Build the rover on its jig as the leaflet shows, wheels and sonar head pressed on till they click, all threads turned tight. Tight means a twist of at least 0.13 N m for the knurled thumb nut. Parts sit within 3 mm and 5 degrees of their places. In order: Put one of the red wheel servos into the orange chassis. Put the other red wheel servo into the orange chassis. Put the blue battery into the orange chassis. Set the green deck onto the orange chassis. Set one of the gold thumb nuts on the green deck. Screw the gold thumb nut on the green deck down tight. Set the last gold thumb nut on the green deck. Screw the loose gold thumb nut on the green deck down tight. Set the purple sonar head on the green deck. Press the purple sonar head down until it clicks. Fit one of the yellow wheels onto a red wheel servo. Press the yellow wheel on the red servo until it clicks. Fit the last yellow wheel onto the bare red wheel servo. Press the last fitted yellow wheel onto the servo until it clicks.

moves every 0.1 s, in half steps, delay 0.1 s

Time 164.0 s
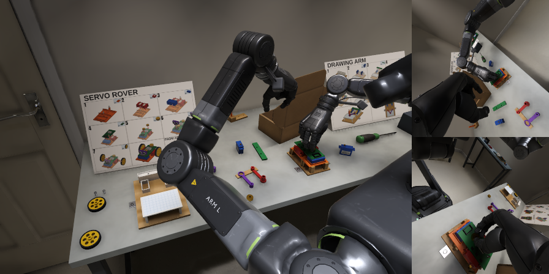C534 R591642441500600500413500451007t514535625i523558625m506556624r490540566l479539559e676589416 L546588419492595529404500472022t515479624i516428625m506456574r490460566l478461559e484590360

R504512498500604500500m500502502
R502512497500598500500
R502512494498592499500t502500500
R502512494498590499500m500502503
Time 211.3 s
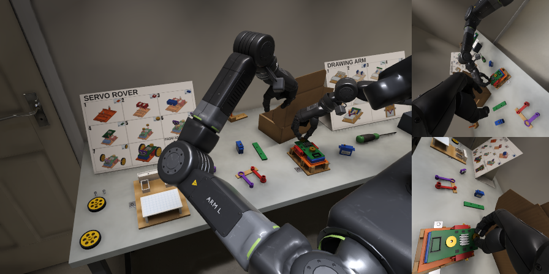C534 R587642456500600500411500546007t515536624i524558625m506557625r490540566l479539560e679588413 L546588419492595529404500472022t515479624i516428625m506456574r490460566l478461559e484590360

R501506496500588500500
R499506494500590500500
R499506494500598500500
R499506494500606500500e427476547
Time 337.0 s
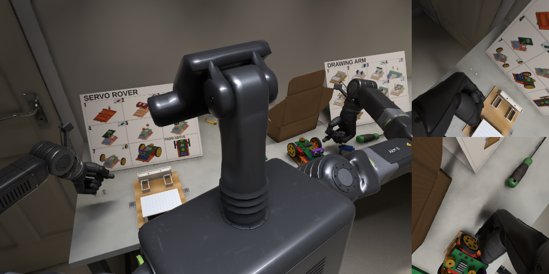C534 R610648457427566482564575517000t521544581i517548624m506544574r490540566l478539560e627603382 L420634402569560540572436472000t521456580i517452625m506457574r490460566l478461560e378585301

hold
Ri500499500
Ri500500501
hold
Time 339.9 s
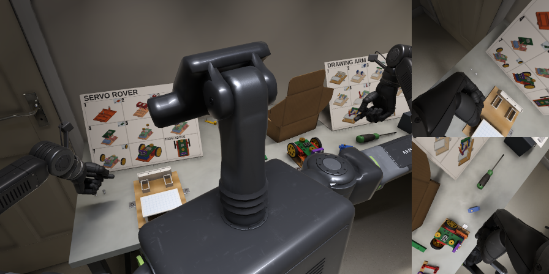C534 R626617443427566482564575517000t521544581i518547624m506544574r490540566l478539560e631592375 L420634402569560540572436472000t521456580i517452625m506457574r490460566l478461560e378585301

done
